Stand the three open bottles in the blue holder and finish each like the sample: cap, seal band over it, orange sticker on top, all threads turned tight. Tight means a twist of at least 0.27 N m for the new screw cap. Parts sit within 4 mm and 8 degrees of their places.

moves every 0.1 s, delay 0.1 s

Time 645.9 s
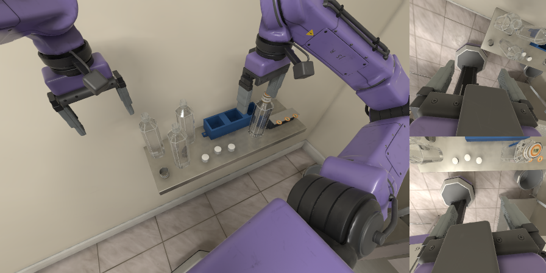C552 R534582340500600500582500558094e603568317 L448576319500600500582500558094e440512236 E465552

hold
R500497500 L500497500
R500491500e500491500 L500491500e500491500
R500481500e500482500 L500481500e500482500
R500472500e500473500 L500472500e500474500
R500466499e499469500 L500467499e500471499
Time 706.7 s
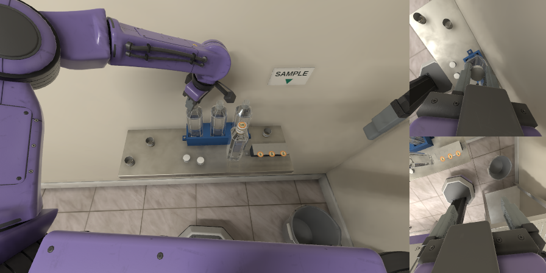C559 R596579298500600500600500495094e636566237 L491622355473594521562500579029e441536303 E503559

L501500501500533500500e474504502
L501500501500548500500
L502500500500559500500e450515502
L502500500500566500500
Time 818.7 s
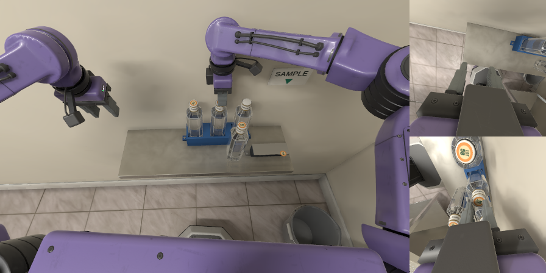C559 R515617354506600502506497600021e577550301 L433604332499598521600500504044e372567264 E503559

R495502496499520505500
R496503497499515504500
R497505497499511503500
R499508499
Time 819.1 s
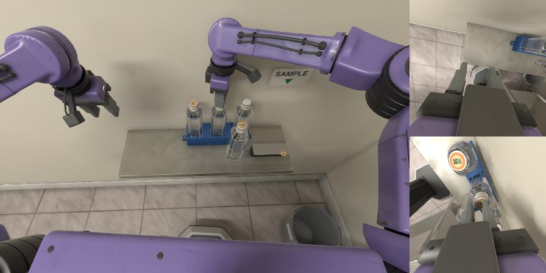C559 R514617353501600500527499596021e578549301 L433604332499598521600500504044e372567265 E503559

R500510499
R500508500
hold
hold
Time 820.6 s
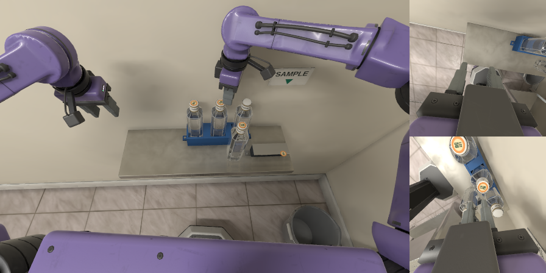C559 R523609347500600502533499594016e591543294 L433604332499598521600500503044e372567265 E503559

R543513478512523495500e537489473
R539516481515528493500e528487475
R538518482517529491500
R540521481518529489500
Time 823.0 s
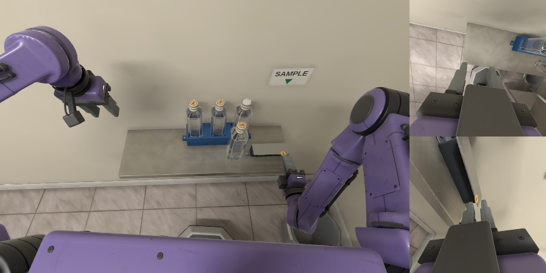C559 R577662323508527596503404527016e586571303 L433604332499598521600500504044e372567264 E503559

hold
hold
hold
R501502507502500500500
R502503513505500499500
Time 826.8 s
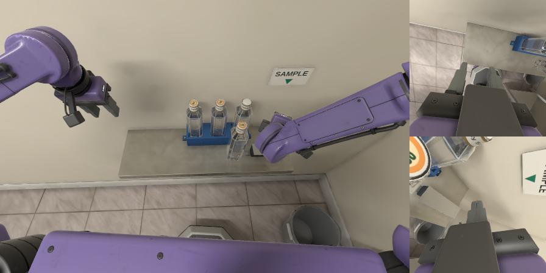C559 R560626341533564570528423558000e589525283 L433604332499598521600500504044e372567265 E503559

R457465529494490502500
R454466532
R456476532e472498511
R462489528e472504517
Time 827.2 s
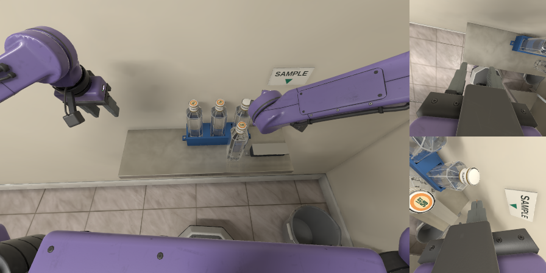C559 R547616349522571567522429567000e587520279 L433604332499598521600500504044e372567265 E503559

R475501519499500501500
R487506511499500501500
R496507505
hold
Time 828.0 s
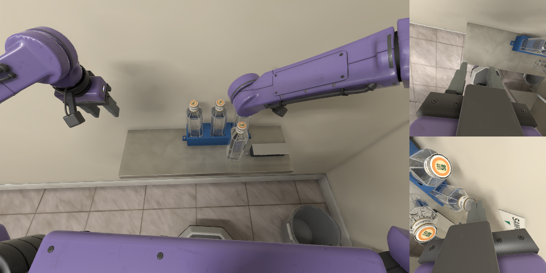C559 R537615357521572566522430568000e580523285 L433604332499598521600500504044e372567265 E503559

R501500499
hold
R500500499500500500500
R499501499496500501500
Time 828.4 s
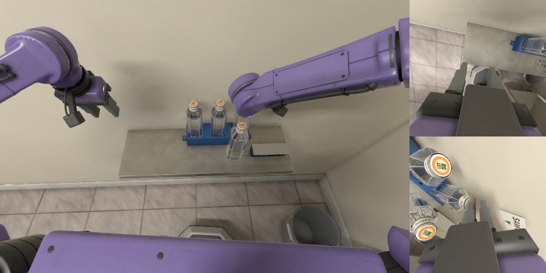C559 R537615357521572566522431569013e580523285 L433604332499598521600500504044e372567265 E503559

R499503498488500504500
R499505498480500507500
R499505498475500509500e523517506
R499505498473500509500e523521509
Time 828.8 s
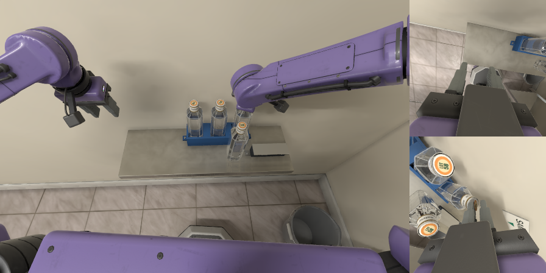C559 R537616357519581556525441577013e582523285 L433604332499598521600500504044e372567265 E503559

R500505497472500509500
R499504497472500510500
R499503497472500510500
R498502498476499509500
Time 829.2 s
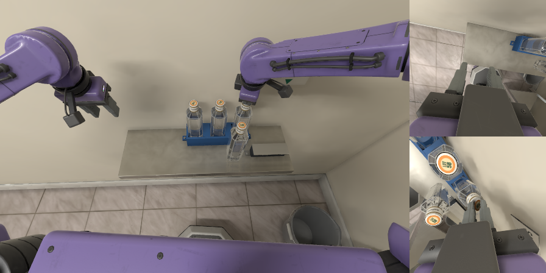C559 R537617356510595530530468590013e588530288 L433604332499598521600500504044e372567264 E503559

hold
hold
hold
hold
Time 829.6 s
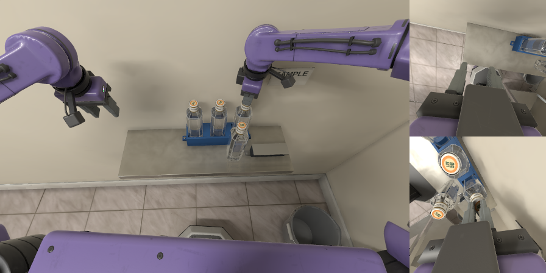C559 R536618355504599513530486594013e589535291 L433604332499598521600500504044e372567264 E503559

hold
hold
hold
R501501500492501502500
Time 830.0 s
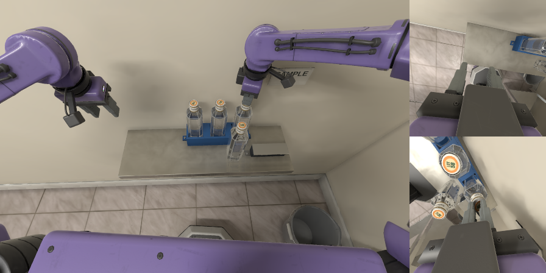C559 R536618355504599513530486594013e589535291 L433604332499598521600500504044e372567264 E503559

R501502500486501504500
R501503500486501504500
R501504501
R500504500
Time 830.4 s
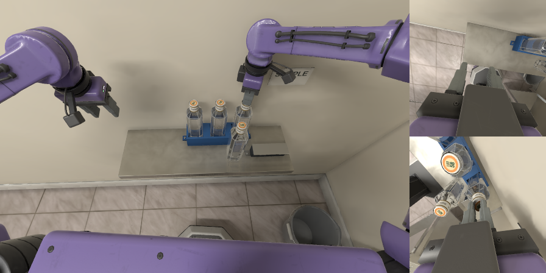C559 R537618355501600502531498595013e588538293 L433604332499598521600500504044e372567264 E503559

R500505499
hold
R500505499500500500506
R500505500
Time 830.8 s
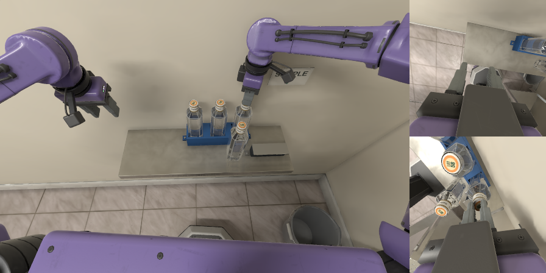C559 R537619356500600500531500595014e588539294 L433604332499598521600500504044e372567265 E503559

hold
hold
hold
R500500500
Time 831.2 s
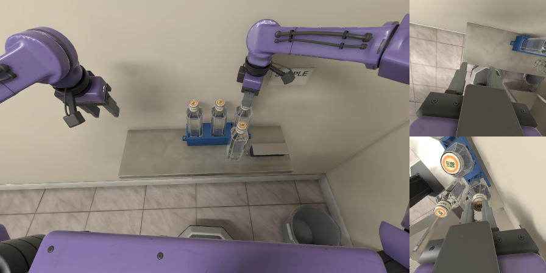C559 R537619355500600500531500595020e588539294 L433604332499598521600500504044e372567265 E503559

R500497500
R500497498
R499497496
R499499494
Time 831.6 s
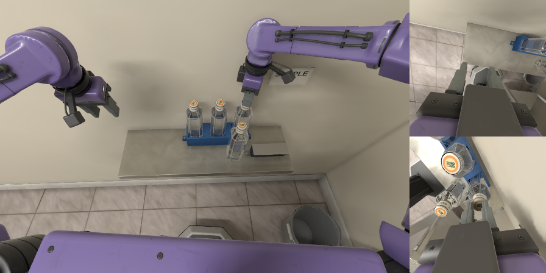C559 R536619355500600500531500595020e588538293 L433604332499598521600500504044e372567264 E503559

R498501494
R499505496e502504501
R500508498
hold
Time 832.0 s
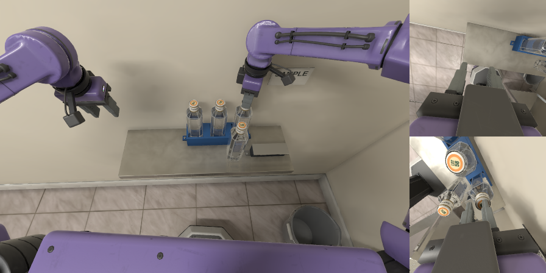C559 R536619353500600500531500595020e588538293 L433604332499598521600500504044e372566265 E503559

R500506500
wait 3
R500503500
R501499500
R505487499499504501500
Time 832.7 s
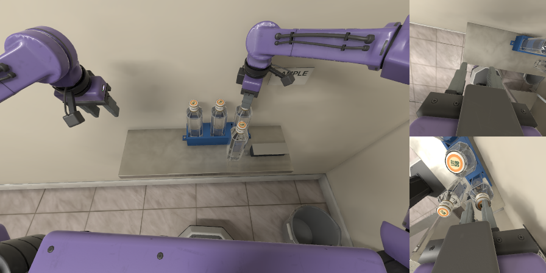C559 R536619354500600501531499595020e589538293 L433604332499598521600500504044e372567265 E503559

R512475497500509501540
R528469492502518502540
R544470487504527503540e536481467
R559477483505534504540e546484459
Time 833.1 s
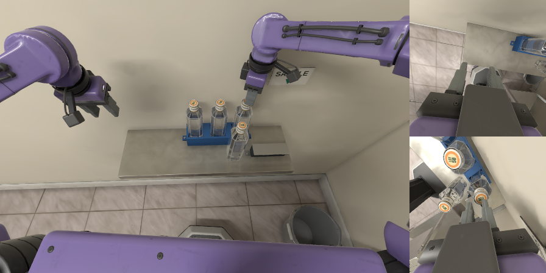C559 R539614352500600501538499592020e591535290 L433604331499598521600500504044e372566264 E503559

R566483482505537504540e548489454
R569488482505538504533e546493451
R569490482505539504500e543497450
R569492481505539504500e541501449
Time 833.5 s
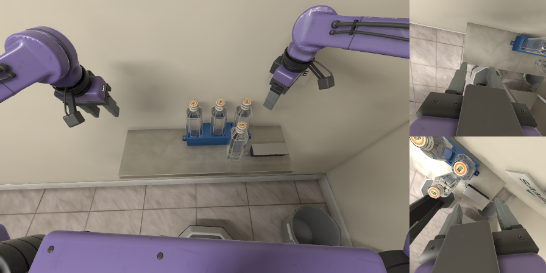C559 R557607348497600508569497572070e605531277 L432604332499598521600500503044e372567265 E503559

R569493481506539504500e538505448
R570494480506539504500e535510448
R569495481505538504500e532514450
R562496483504534503500e526515457
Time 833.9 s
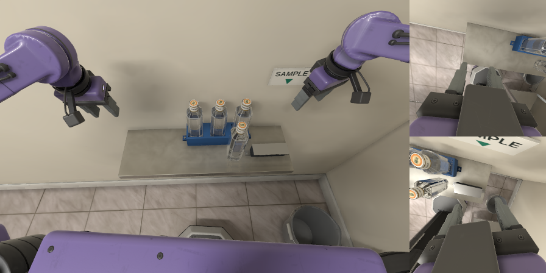C559 R579605342497599515592497538070e618532261 L433604332499598521600500503044e372567265 E503559

R551497486503528502500e522518466
R533499491502518501500
hold
hold
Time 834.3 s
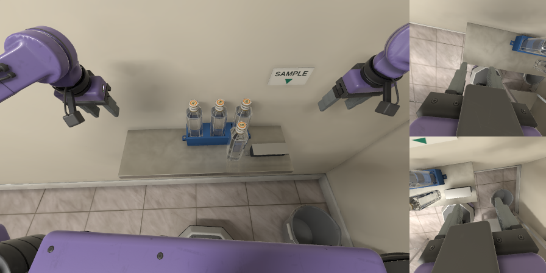C559 R596604338499598520600500507070e625537249 L433604332499598521600500503044e372567265 E503559

hold
R501500500
hold
hold
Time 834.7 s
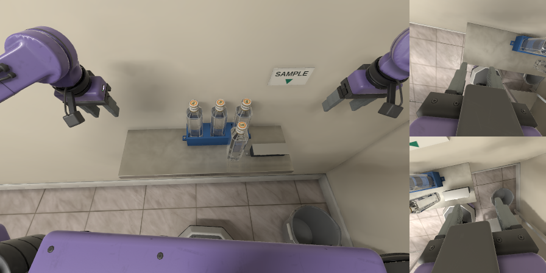C559 R597604337500598521600500504070e626538248 L433604332499598521600500504044e372567264 E503559

hold
hold
hold
hold
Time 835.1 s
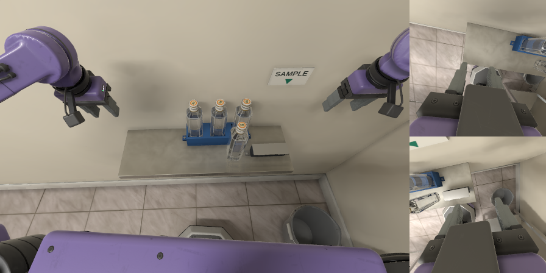C559 R598604337500598521600500504070e626538248 L433604332499598521600500504044e372567265 E503559

hold
hold
hold
hold
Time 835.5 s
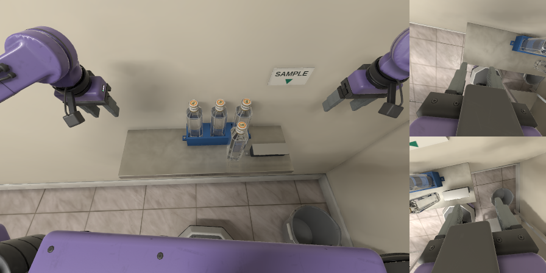C559 R598604337500598521600500504070e626538248 L433604332499598521600500504044e372567264 E503559

done
